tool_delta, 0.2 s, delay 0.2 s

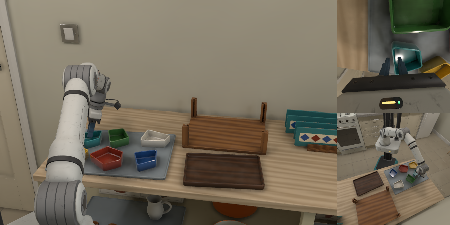R -343 851 1483, -27 96 -8, 23 -1 -97, 21. Camera 888, -1 46 89, 100 1 0

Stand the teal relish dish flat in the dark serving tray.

R500500500500499500479
